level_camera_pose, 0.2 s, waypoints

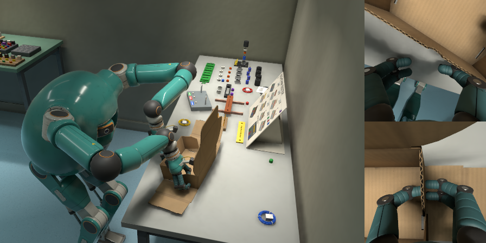R 55 937 1003, 42 90 -14, -34 1 -94, 0, tips 0 -9 128, 12 7 129, -12 7 127. L -48 906 1166, 20 98 2, 9 0 -100, 48, tips 0 33 130, 12 -32 131, -12 -33 131. Base. Camera 943, 2 53 85, 100 -3 0
R514734501542590486466501406000t500500500i500500500m500500500 L488726542520598502509500400048t500500500i500500500m500500500 B500500500

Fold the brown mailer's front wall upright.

R513738501541590486466501406000t500512492i500489494m500492497 L491725540520598502510500400049t500501500
